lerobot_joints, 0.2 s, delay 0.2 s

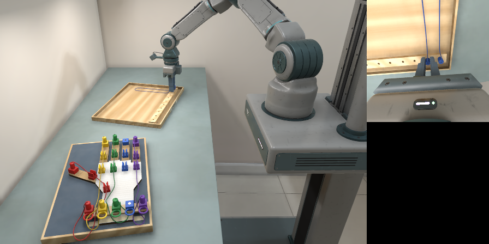R joints 73 61 40 86 -47 50 -3, 450 -436 34, -1 -1 -100, -23 -97 1, 11. Torso joints 573. Base. Camera 389 839 569, 1 -87 -49, -100 0 -1
{"j1.pos": 72.8, "j2.pos": 61.1, "j3.pos": 39.6, "j4.pos": 86.0, "j5.pos": -47.2, "j6.pos": 50.4, "j7.pos": -3.0, "grip.pos": 10, "t1.pos": 572.7, "forward.pos": 0.0, "left.pos": 0.0, "turn_left.pos": 0.0}

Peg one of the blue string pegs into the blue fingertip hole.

{"j1.pos": 72.8, "j2.pos": 57.1, "j3.pos": 40.8, "j4.pos": 88.7, "j5.pos": -45.2, "j6.pos": 51.6, "j7.pos": -2.1, "grip.pos": 0, "t1.pos": 572.8, "forward.pos": 0.0, "left.pos": 0.0, "turn_left.pos": 0.0}
